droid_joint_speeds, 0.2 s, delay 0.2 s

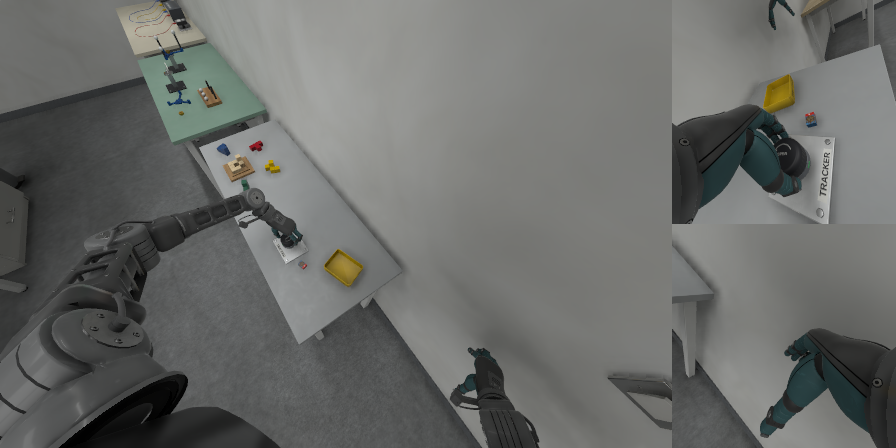R joints -12 48 -24 120 11 -57 46, 413 -267 122, -1 1 -100, 100 0 -1, 96, tips 15 -12 123, 21 106 124, 4 106 125, -13 107 122. L joints 11 60 -33 72 107 -58 -91, 428 449 70, -1 0 -100, -34 94 1, 62, tips 15 -8 124, 24 -85 126, 6 -86 126, -10 -40 65. Torso joints 507. Base. Head 37 59. Camera 214 41 875, 41 31 -86, 60 -80 0

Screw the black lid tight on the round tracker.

[-0.01, 0.01, 0.01, 0.01, 0.00, 0.00, 0.00, 0.00, 0.000, 0.000, 0.000, 0.000, 0.000, 0.000, 0.000, 0.000, 0.000, 0.000, 0.000, 0.000, -0.10, 0.27, -0.26, 0.37, -0.48, 0.84, 1.38, 0.35, 0.000, 0.000, 0.000, 0.000, 0.000, 0.000, 0.000, 0.000, 0.000, 0.000, 0.000, 0.000, 0.000, 0.000, 0.000, 0.00, 0.00, 0.00]
